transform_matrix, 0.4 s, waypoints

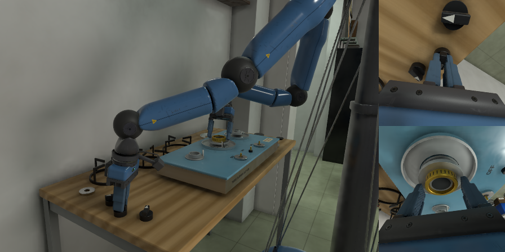R 418 35 115, 1 38 -93, -100 3 0, 71. L 547 551 30, 14 2 -99, -20 98 0, 12. Base. Camera 142 1095 394, 35 -91 -22, -93 -36 2
right matrix: -0.029 -1.000 0.010 0.418 -0.926 0.031 0.376 0.035 -0.376 0.001 -0.927 0.115; gripper: 0.071
left matrix: -0.970 -0.200 0.136 0.547 -0.198 0.980 0.025 0.551 -0.139 -0.003 -0.990 0.030; gripper: 0.012
base: 0.000 0.000 0.000

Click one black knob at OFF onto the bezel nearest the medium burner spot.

right matrix: -0.028 -1.000 0.010 0.418 -0.927 0.030 0.375 0.035 -0.375 0.001 -0.927 0.119
left matrix: -0.970 -0.200 0.136 0.547 -0.199 0.980 0.025 0.550 -0.139 -0.003 -0.990 0.033; gripper: 0.000
